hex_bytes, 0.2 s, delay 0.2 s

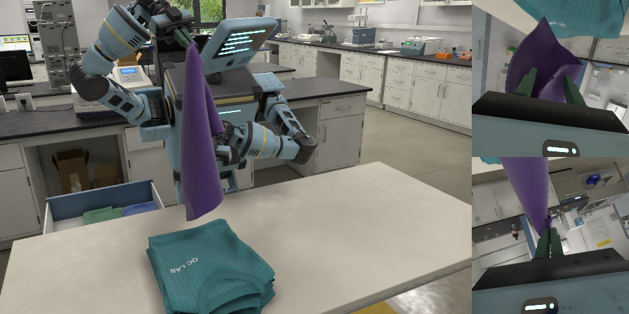R -122 93 1035, 56 56 -61, 79 -14 60, 4. L -110 473 1030, -25 35 -90, 97 1 -26, 52. Base. Camera 1516, -1 37 93, 100 3 0

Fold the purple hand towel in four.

800800800800800800FA3800800800800800800AC5800800800
